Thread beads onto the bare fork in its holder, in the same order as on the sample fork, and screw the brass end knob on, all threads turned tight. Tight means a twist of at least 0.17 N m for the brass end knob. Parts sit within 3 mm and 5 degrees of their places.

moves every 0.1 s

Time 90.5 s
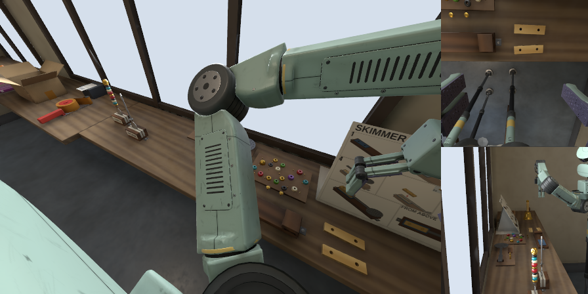C543 R576567285500600500587500451120e500536322

hold
B501502503
B504507510
B509514521
B513521531
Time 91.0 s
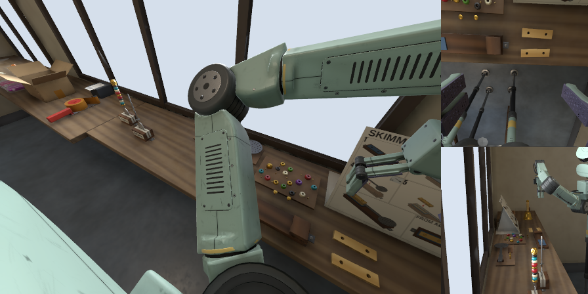C543 R576567285500600500587500451120e502536321

B516527541
B518532547
B521536552
B523540558
B523541561
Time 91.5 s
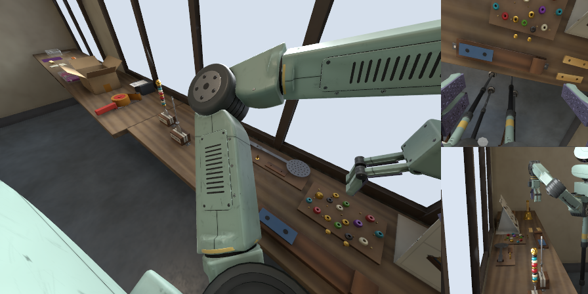C543 R576567285500600500587500451120e500536322

B522541560
B522540559
B521538555
B520534550
B517530544
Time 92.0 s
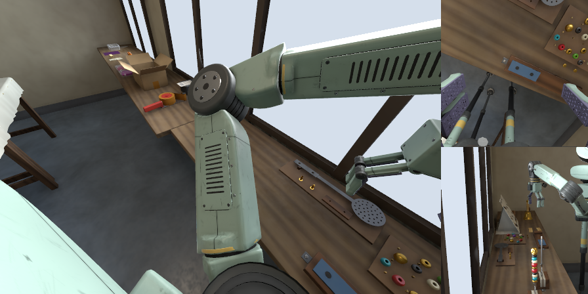C543 R576567285500600500587500451120e503537320

B514524536
B510517527
B507510517
hold
hold
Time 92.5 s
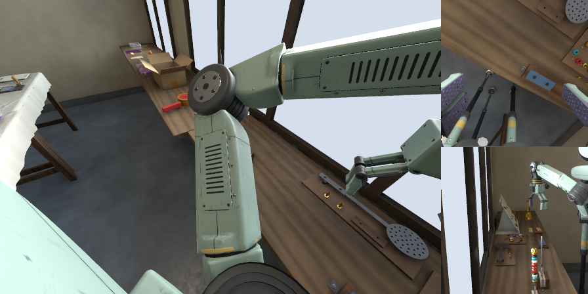C543 R577567285500600500587500451120e500537322

hold
hold
hold
hold
hold
R508506493500505500460
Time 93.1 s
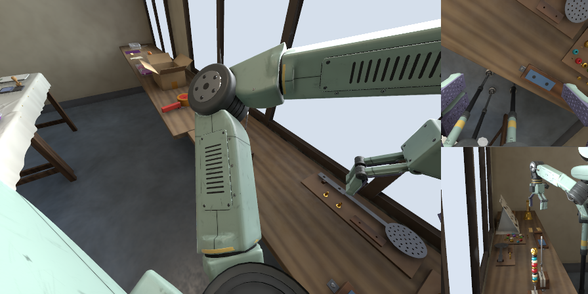C543 R576567285500600500587500451120e500536322

R517512486500511500460
R526518479500517500460
R530521475500521500460
R532522473500523500460
R533523472500524499460
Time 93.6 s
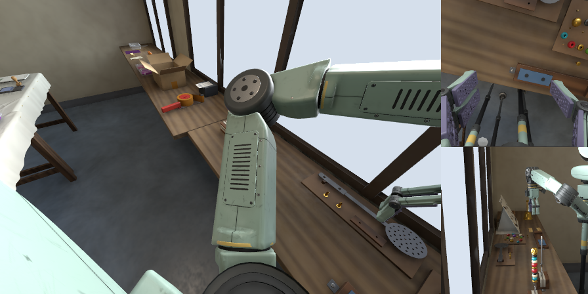C543 R590577274499600500567501426092e520540324

R534524472500523499460e545509495
R534524472500523499460e545509492
R535524471499524499460e546512490
R534523472499524499464
R534523472500523499500
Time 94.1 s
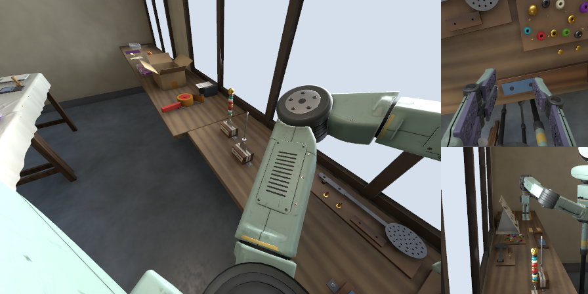C543 R609590258499600500527500404046e545546319

R534523472500523499500
R534524471500524499500
R534524472500524499500
R535524472500524499500
R534524473499522499500
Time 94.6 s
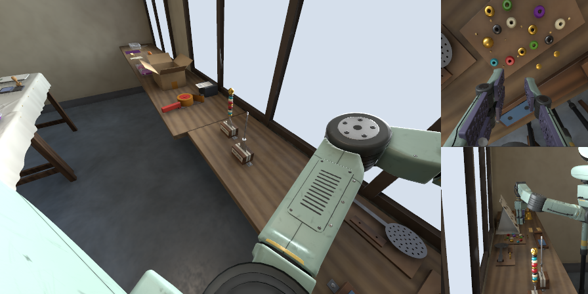C543 R626602244499600500487500401028e568555308

R532527474499518499500
R529530476500513499500
R523531481500507499500
R516531487
R509526494
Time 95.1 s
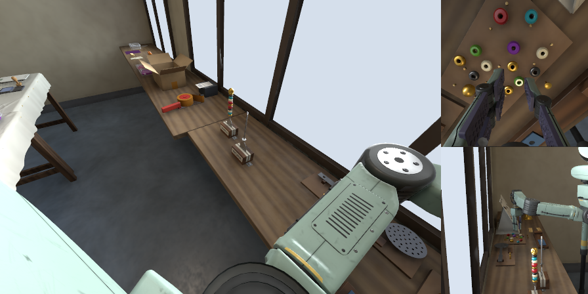C543 R641619231499600500463500407028e580564297

R504520498
R501511500500500499500
hold
hold
hold
hold
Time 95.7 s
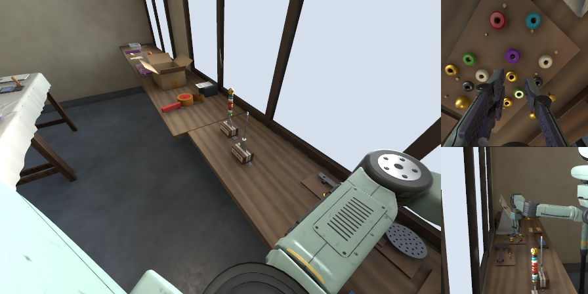C543 R643625231500600500463500407028e581567297

R499508502
R499515505
R499517504
R499515501
R500510500
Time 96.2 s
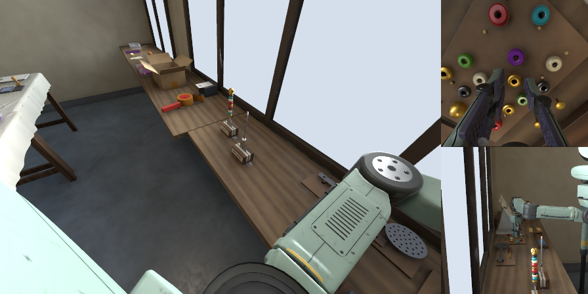C543 R642631232500600500463500407028e581570298

R500506500500500500487
hold
hold
hold
hold
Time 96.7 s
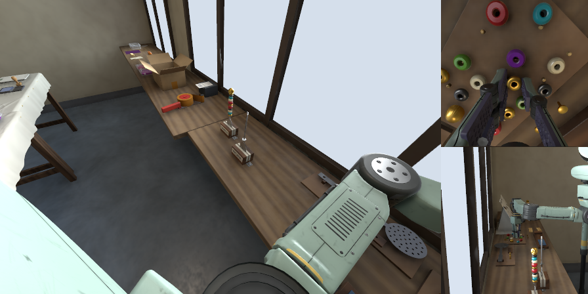C543 R642633232500600500463500407020e581571298

hold
R500498500500500500494
R500489500
R500478501
R498467503
R494461508
